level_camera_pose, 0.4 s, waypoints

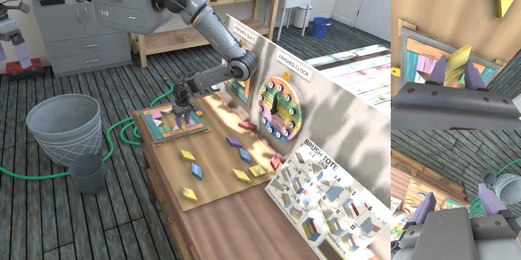R -547 399 823, 0 100 0, -91 0 41, 94. L -59 928 1198, 0 100 0, -81 0 -58, 39. Base. Camera 1034, 0 63 78, 100 -1 0
R363600456500600500409500541094 L485732550500600500419500442039 B500500500

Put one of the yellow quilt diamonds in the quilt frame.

L471737566500600500409500460028
